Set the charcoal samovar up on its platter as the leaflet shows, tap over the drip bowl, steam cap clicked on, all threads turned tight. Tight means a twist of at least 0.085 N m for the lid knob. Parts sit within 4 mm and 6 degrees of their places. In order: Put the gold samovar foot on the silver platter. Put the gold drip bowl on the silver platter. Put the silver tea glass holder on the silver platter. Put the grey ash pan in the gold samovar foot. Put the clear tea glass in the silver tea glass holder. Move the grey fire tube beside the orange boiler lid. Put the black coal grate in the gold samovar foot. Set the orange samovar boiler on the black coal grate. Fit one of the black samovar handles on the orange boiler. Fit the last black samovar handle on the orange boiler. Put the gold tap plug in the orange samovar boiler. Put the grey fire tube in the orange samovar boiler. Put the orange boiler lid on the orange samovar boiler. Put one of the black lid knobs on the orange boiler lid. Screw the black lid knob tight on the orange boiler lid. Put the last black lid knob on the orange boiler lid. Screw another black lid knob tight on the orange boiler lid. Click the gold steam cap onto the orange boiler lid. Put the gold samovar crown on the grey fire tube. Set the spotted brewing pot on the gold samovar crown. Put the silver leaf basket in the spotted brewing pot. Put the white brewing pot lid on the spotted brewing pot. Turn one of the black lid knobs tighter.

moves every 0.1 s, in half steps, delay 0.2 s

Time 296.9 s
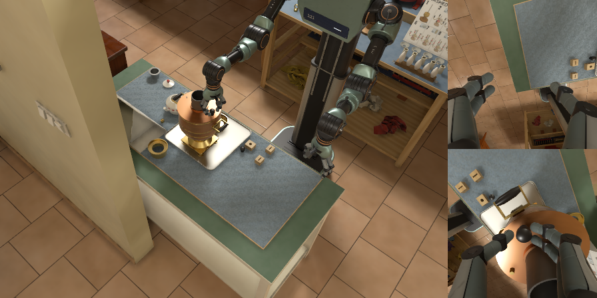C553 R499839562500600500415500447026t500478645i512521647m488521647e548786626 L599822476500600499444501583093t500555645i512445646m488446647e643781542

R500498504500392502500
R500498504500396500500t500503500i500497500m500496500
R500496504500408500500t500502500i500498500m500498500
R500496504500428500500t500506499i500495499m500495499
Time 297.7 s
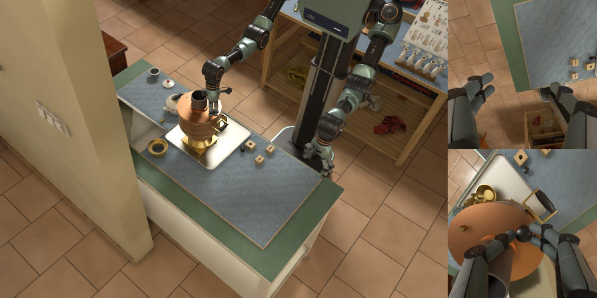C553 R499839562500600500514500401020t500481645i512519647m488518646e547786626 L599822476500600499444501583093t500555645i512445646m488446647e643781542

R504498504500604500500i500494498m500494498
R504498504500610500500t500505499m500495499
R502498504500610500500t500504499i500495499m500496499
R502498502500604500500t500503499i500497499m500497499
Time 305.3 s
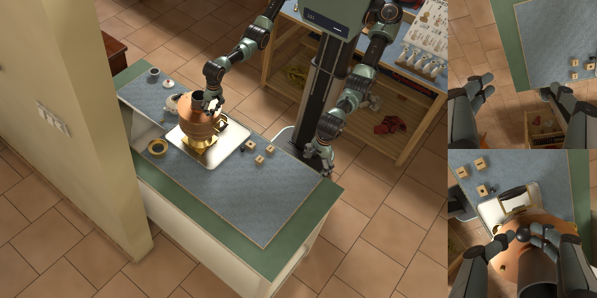C553 R499839562499600500428500431023t500480645i512520646m488520646e548786626 L599822476500600499444501583093t500555645i512445646m488446647e643781542

R500498504500394500500t500502501i500497501m500498501
R500496502500406500500t500503500i500499500m500499500
R500498504500428500500t500502500i500498500m500498500
R500498504500456500500t500503499i500497499m500497499
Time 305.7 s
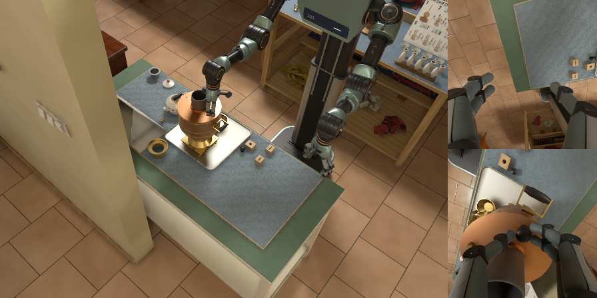C553 R499839562500600500496500400021t500481646i512519647m488519647e548786626 L599822476500600499444501583093t500555645i512445646m488446647e643781542

R502498504500490500500t500506498i500495499m500495499
R502496504500542500500m500496499
R502496504500586500500
R504496504500602500500t500504499i500497499
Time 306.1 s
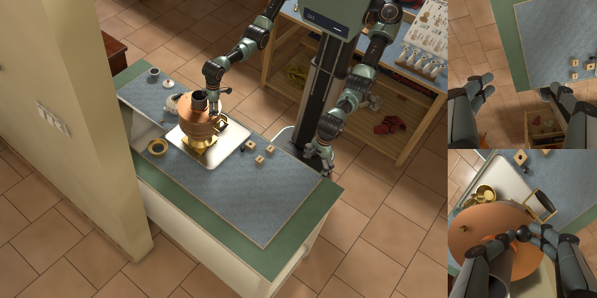C553 R499839562500600500501500400019t500482645i512518646m488518646e548786626 L599822476500600499444501583093t500555645i512445646m488446647e643781542

R504498504498608500500
R502498502498608500500t500503499i500498499m500497499
R502496502500608500500t500502499m500498499
R502496502500592500500t500501500i500499500m500499500
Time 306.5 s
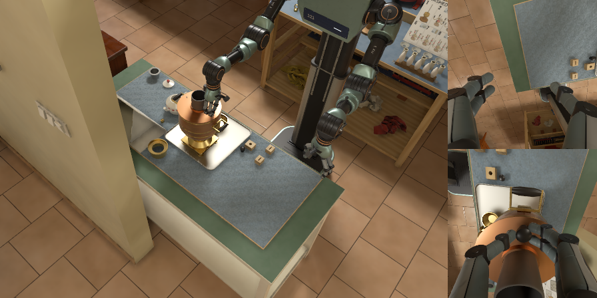C553 R499839562500600500429500429019t500482645i512518646m488518646e548786626 L599822476500600499444501583093t500555645i512445646m488446647e643781542

R502498502500572500500t500499500i500501500m500501500
R502498504498542500500t500498500i500502500m500502500
R502498504498510500500t500498500i500503500m500503500
R501498506500460500500
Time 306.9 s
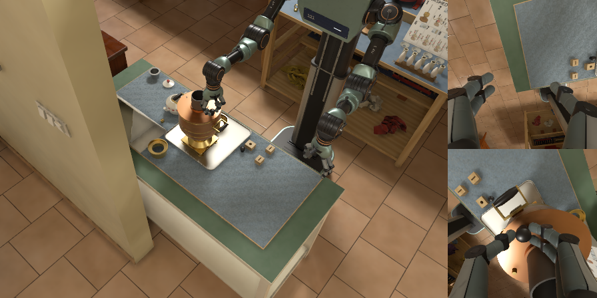C553 R499839561500600500403500475022t500480646i512519646m488519646e548786626 L599822476500600499444501583093t500555645i512445646m488446647e643781542

R500496504500414500500t500498500m500501500
R500498504500396500500
R500498504500392502500
R501498506500392502500
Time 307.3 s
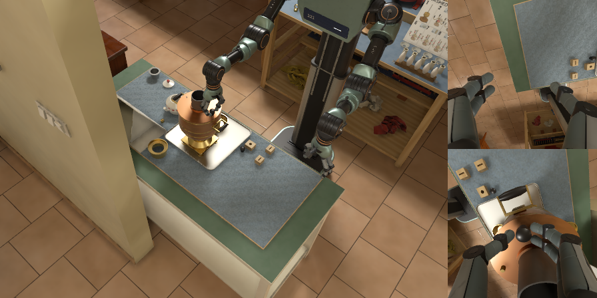C553 R499839562500600500428500430026t500478646i512521646m488521646e548786626 L599822476500600499444501583093t500555645i512445646m488446647e643781542

R501498506502394500500t500503500i500497500m500497500
R500496504502410500500t500504499i500498500m500498500
R500496502500428500500t500503500i500497500m500497500
R500498504500456500500t500503499i500497499
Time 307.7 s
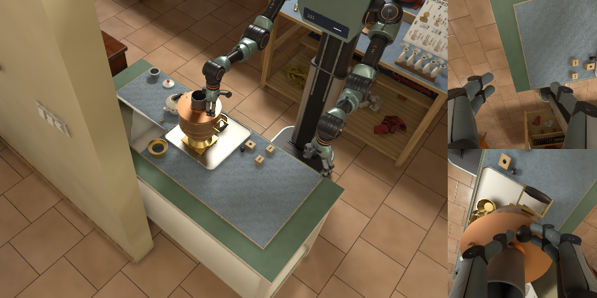C553 R499839562499600500496500400022t500480645i512520646m488519646e548786626 L599822476500600499444501583093t500555645i512445646m488446647e643781542

R500498504500490500500t500507498i500495499m500495499
R502498504500542500500t500509497i500494498m500494498
R504498504498586500500t500507498
R504498504498604500500t500506498
